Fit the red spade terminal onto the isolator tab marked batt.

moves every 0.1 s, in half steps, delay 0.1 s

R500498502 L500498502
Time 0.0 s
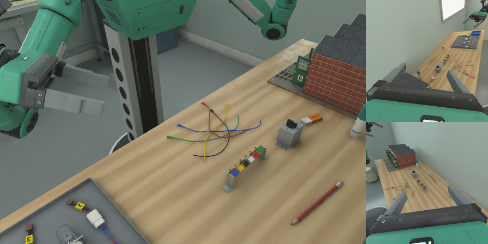C540 R467562342592539510520478404110e386610392 L586545457491528404412543521110e592615546

R504500512498498502500
R507504526492492504500
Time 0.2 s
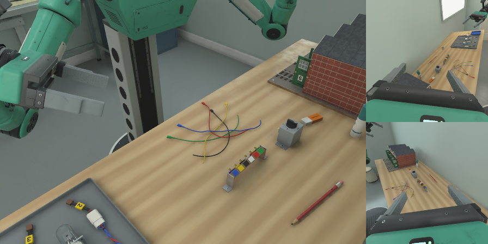C540 R467562342591539510520478404110e386609392 L586545457491528404412543521110e593615546

R515512544488486506500
R522516561484482510496
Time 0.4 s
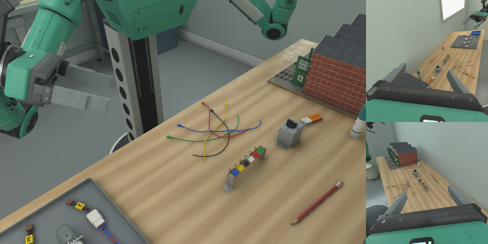C540 R469563345590541512524475406110e386610392 L586545457491528404412543521110e593615546

R526520571480480511500
R528524577476476511496e506506502
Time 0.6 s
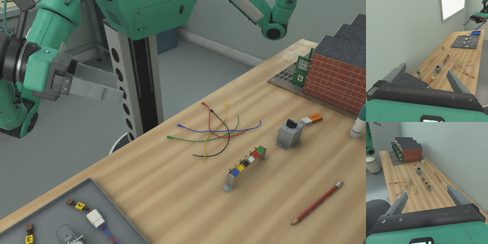C540 R472565352588546515531470410106e386610392 L586545457491528404412543521110e593615546

R530526581476474511500e510506500
R530524581476474513495e508500496
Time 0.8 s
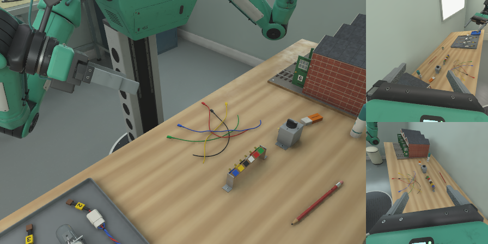C540 R475568360584551519541464416102e386611393 L586545457491528404412543521110e593615546

R528524577476474513500e508496494
R528526575476474513494e510496492
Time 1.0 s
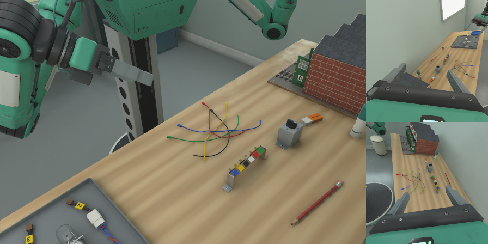C540 R478571368579558521550459424097e387611393 L586545457491528404412543521110e593615546

R528528573476474513500e514494488
R526526573476474513492e508486484
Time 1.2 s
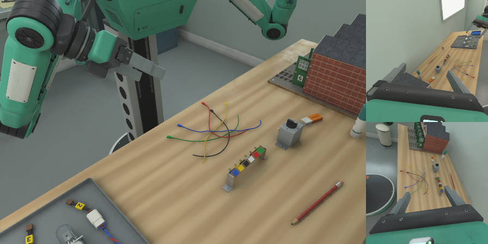C540 R482575376574564523560455433091e388611392 L586545457491528404412543521110e593615546

R526526571476474513500e507480480
R526528569476474511493e517482478
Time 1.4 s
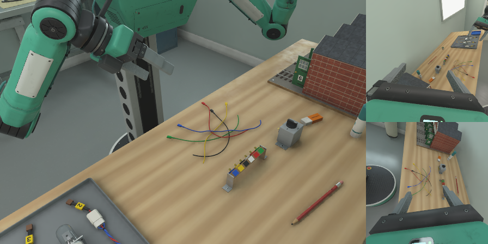C540 R485578384568570524568453444083e389609390 L586545457491528404412543521110e592615546

R526526567476474511500e517476474
R524526563476474513491e515466468
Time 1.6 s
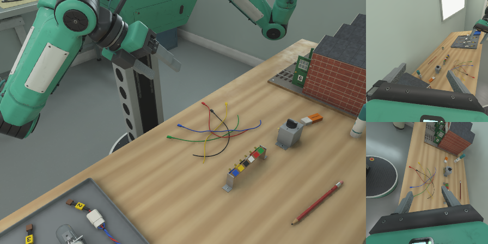C540 R488581391562575523575452455076e390607388 L586545457491528404412543521110e593615546

R524528561476474513500e529470469
R524528561476474511492e535472469
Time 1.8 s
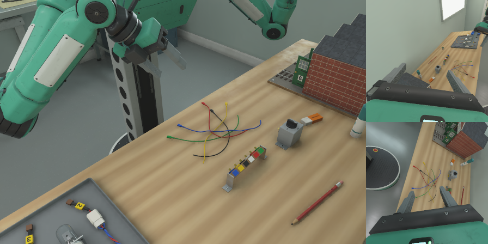C540 R491584397556580522582452467067e391604385 L586545457491528404412543521110e592615546

R524528559476474511500e543474469
R522528555476474513493e555478472
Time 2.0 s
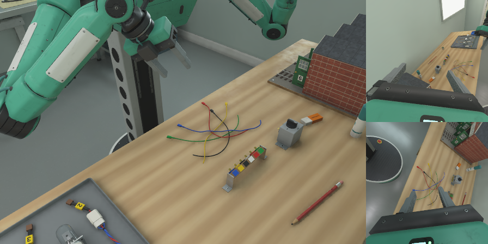C540 R494587403550585519586454480059e395601381 L586545457491528404412543521110e593615546

R522530553476476513500e557472472
R523530551476476511493e555460470
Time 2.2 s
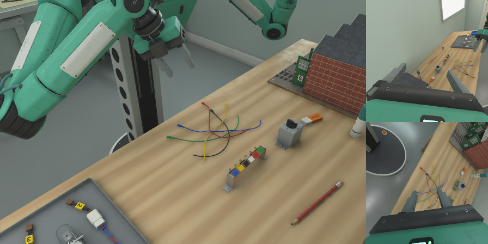C540 R497591409543589516590457493052e401598378 L586545457491528404412543521110e593615546

R523532549476474511500e559464472
R523532545476474513496e571466476
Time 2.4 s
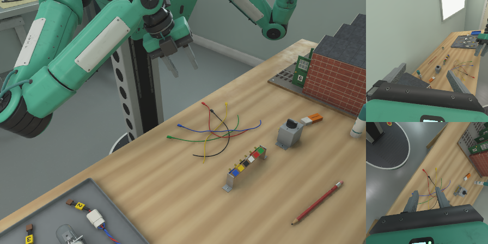C540 R500595414538592511592462505045e407594375 L586545457491528404412543521110e593615546

R523532543478474513500e571460478
R521534541478474513500e569452478
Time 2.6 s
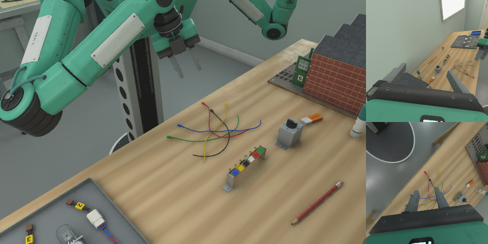C540 R503598419532595506593468517041e414590372 L586545457491528404412543521110e593615546

R519536537476474511500e571446482
R521538531476474511500e572454488 L496498502
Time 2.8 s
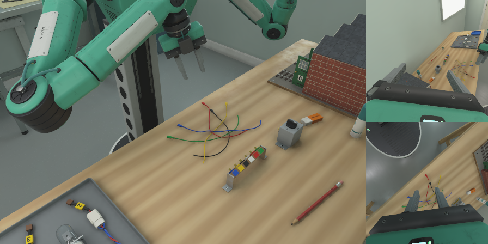C540 R505601422528596502593473526041e422585370 L586545457491528404412543521110e593615546

R521542525476474513500e572462494
R521544521476476513500e572466500
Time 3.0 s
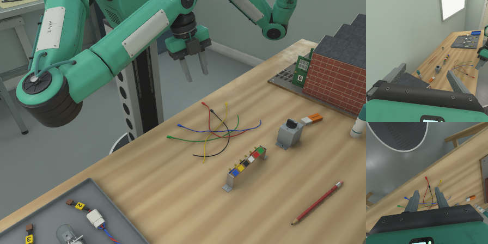C540 R508607426522597493590482540041e430580368 L586545457491528404412542521110e593615546

R518544515478478511500e560480506
R516542506482482509500
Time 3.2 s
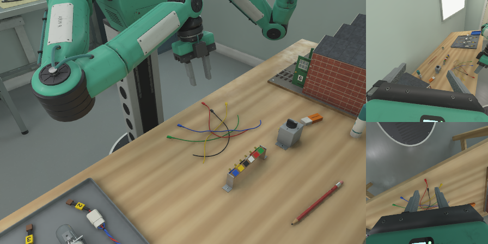C540 R511612428518597486587491549041e438576368 L586545457491528404412542521110e593615546

R512536500488486506500
R508530496492490504500
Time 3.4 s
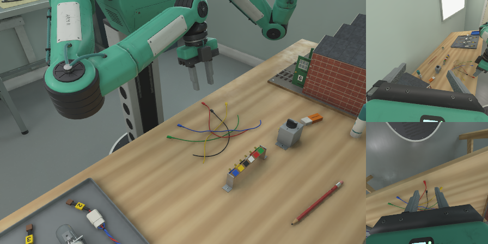C540 R513617428515597481584497554041e443576369 L586545457491528404412543521110e592615546

R502520496496494502500
R500510496
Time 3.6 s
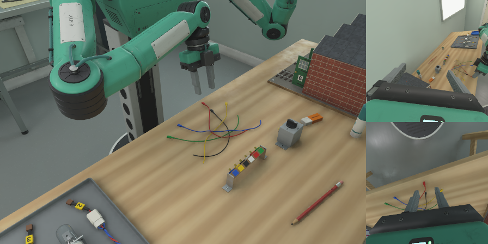C540 R514620427515597479582500557041e445577370 L586545457491528404412543521110e592615546

R500504498
hold
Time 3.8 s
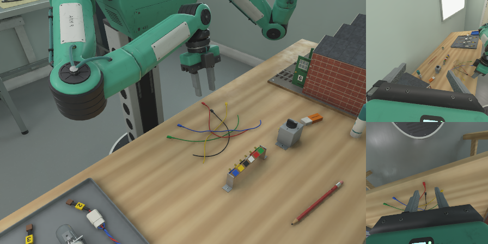C540 R514621427515597479582500558041e445577370 L586545457491528404412543521110e592615546

hold
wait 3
R494498500
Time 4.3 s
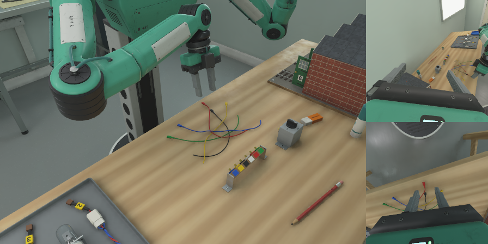C540 R514621427515597479582500558041e445577370 L586545457491528404412542521110e592615546

hold
R496498502
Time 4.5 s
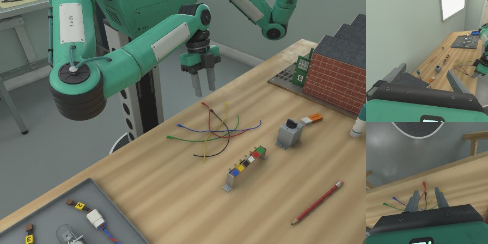C540 R514621427515597479582500557041e444577370 L586545457491528404412542521110e592615546

R498498502
hold
R498500498500500500490
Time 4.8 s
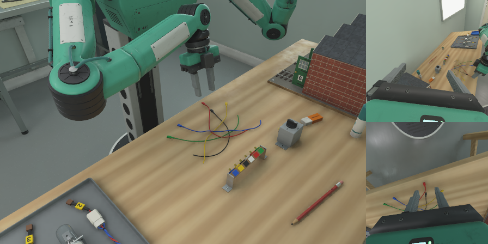C540 R513621427515597479582500557041e444577370 L586545457491528404412542521110e592615546

R500508492
R500516486498500500487
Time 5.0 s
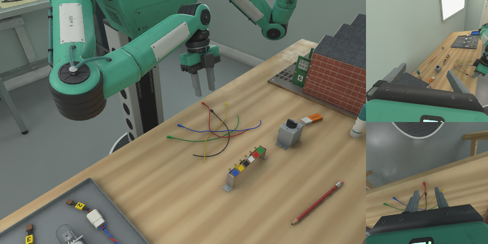C540 R514621427515597479582500557031e444577370 L586545457491528404412542521110e592615546

R500524484
R502528484
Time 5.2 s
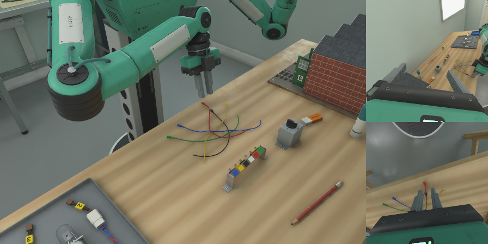C540 R514623425515597479582500558018e443578370 L586545457491528404412542521110e592615546

R500526488500502500500
R500522494
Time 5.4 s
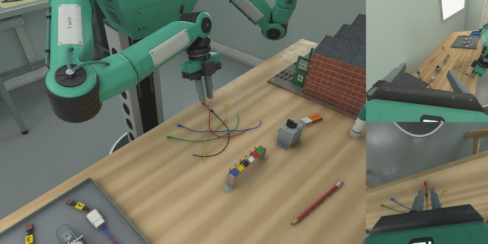C540 R514626424515597478582501557018e442579369 L586545457491528404412542521110e592615546

R500514498
R498508498
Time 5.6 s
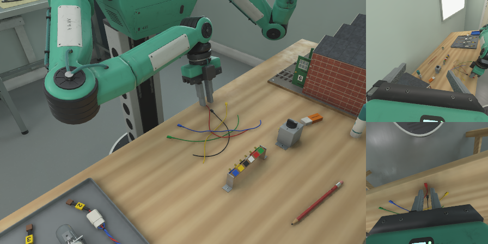C540 R514629423514597478582501557018e441580370 L586545457491528404412542521110e592615546

R498504500
R498504500
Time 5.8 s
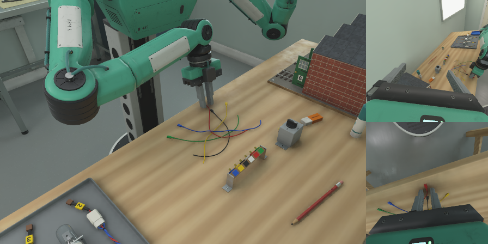C540 R514630422514597478582501557018e441580370 L586545457491528404412542521110e592615546

hold
hold
R498500502500500500495
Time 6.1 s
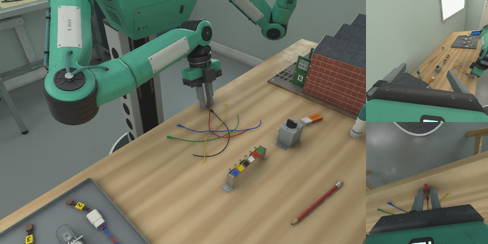C540 R514630422515596478582501557018e440580370 L586545457491528404412543521110e592615546

hold
R500498502
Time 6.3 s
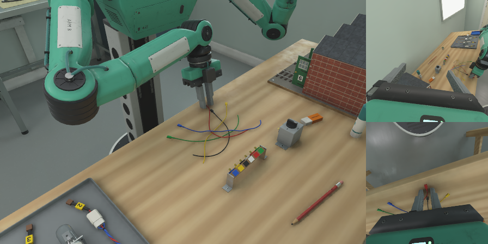C540 R514630422514596478582501557014e441580370 L586545457491528404412543521110e592615546

R498498502500500500487
hold
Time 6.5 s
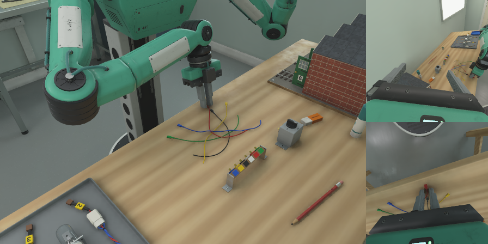C540 R515630423514596478582501557013e441580370 L586545457491528404412542521110e592615546

R498496500
R502488502
